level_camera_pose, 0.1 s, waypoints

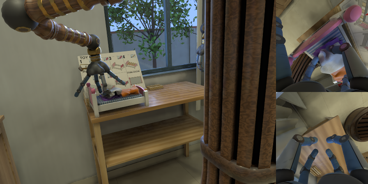R 476 235 1358, 0 100 0, -81 0 -59, 48, tips 0 -34 179, 34 0 178, 0 34 178, -34 0 178. L -233 265 1057, 5 100 2, -50 1 87, 44, tips 0 32 179, 146 0 157, 0 -31 178, -144 0 159. Base. Camera 1144, -2 26 97, 100 8 0
R619559590500600500419500441048t500500500i500500500m500500500r500500500 L442566514505600502450501587044t500500500i500500500m500500500r500500500 B500500500

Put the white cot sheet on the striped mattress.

R619559589500600500419500441048m500501500 L442569514504600501448501586043r498500498
